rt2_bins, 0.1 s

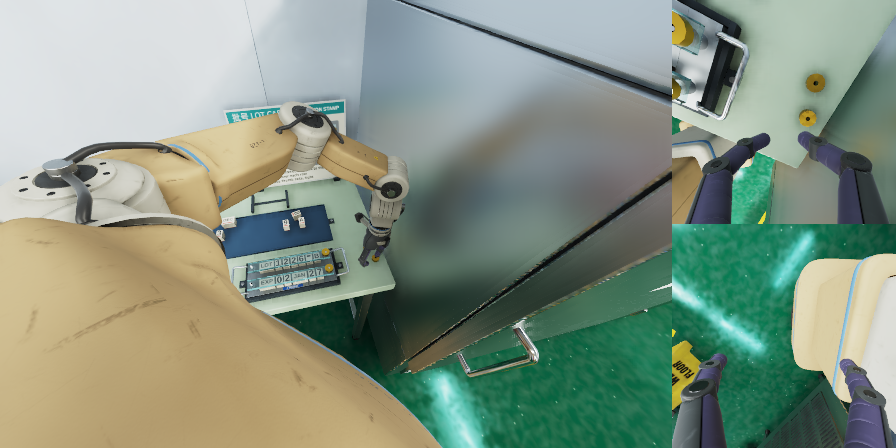R -3 -304 596, 0 0 -100, 0 100 0, 126, tips 0 -74 146, 0 74 147. L 412 221 910, -1 0 -100, 99 -11 -1, 31, tips 0 24 145, 0 -24 146. Base. Head 43 50. Camera 70 52 1519, 46 44 -77, 68 -73 0

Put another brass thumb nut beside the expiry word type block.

0 128 128 128 128 128 128 0 128 128 128 128 128 128 136 129 123 128 129 154 192 128 128 128 128 128 128 128 128 128 128 128
